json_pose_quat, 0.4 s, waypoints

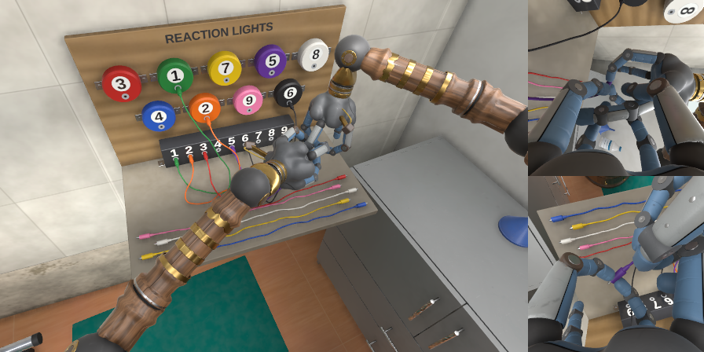R 729 -216 161, -11 16 -98, 84 54 0, 6, tips 0 -16 161, 116 0 176, 0 10 162, -116 0 177. L 693 -165 208, 51 -79 -35, 73 18 66, 32, tips 0 26 179, 26 0 179, 0 -26 179, -27 0 179. Base. Camera 169 184 821, 60 -24 -77, -33 -94 4
{"right": {"position": [0.729, -0.216, 0.161], "rotation": [0.086, -0.477, -0.873, -0.046], "gripper": 0.006, "thumb": [0.000, -0.016, 0.161], "index": [0.116, 0.000, 0.176], "middle": [0.000, 0.010, 0.162], "ring": [-0.116, 0.000, 0.177]}, "left": {"position": [0.693, -0.165, 0.208], "rotation": [0.568, 0.637, 0.517, -0.061], "gripper": 0.032, "thumb": [0.000, 0.026, 0.179], "index": [0.026, 0.000, 0.179], "middle": [0.000, -0.026, 0.179], "ring": [-0.027, 0.000, 0.179]}, "base": [0.000, 0.000, 0.000]}

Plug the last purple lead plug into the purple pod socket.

{"right": {"position": [0.729, -0.215, 0.161], "gripper": 0.000, "thumb": [0.000, -0.010, 0.157], "middle": [0.000, 0.000, 0.154]}, "left": {"position": [0.705, -0.185, 0.180], "rotation": [0.570, 0.635, 0.518, -0.058], "gripper": 0.021, "thumb": [0.000, 0.021, 0.177], "index": [0.016, 0.000, 0.175], "middle": [0.000, -0.017, 0.175], "ring": [-0.018, 0.000, 0.175]}}
